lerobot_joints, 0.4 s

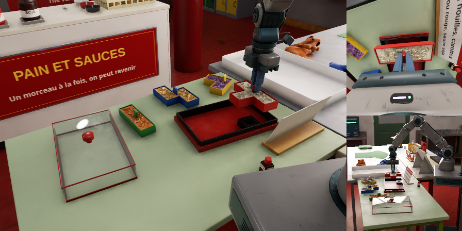R joints 0 39 -4 105 5 36 70, 564 -21 118, -1 2 -100, -98 -22 1, 8. Torso joints 583. Base. Camera -152 379 536, 82 -14 -56, -19 -98 -2
{"j1.pos": 0.1, "j2.pos": 39.5, "j3.pos": -3.6, "j4.pos": 104.8, "j5.pos": 5.3, "j6.pos": 36.5, "j7.pos": 70.3, "grip.pos": 7, "t1.pos": 583.2, "forward.pos": 0.0, "left.pos": 0.0, "turn_left.pos": 0.0}

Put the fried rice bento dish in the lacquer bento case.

{"j1.pos": 0.6, "j2.pos": 42.3, "j3.pos": -3.4, "j4.pos": 105.4, "j5.pos": 6.0, "j6.pos": 32.5, "j7.pos": 69.8, "grip.pos": 0, "t1.pos": 583.3, "forward.pos": 0.0, "left.pos": 0.0, "turn_left.pos": 0.0}
